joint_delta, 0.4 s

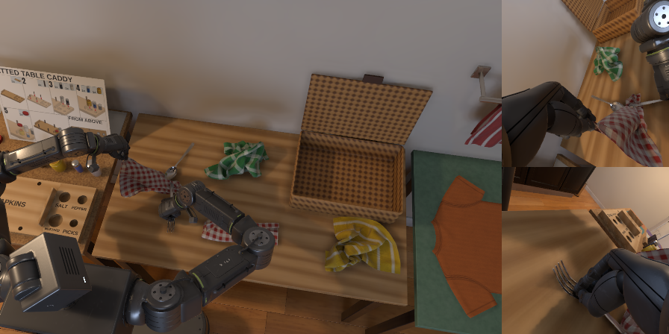R joints 61 46 -85 104 98 -56 -59, 407 -86 19, 0 1 -100, -27 96 1, 0, tips 10 35 99, 18 39 104, 3 39 103, -10 40 101, -23 44 92. L joints 81 41 -71 110 73 -70 23, 515 62 237, 1 0 -100, -71 71 0, 0, tips 12 -37 105, 18 -44 106, 3 -43 106, -10 -38 102, -23 -40 92. Torso joints 694. Base. Camera -51 -435 1420, 45 6 -89, 15 -99 1

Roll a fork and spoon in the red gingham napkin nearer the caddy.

R500500500498502498499500t499500501i500500500m500502502r500502501l500500500 L535489466494510514519500t506465479i497523489m501512494r500499500l500500500 B500500500
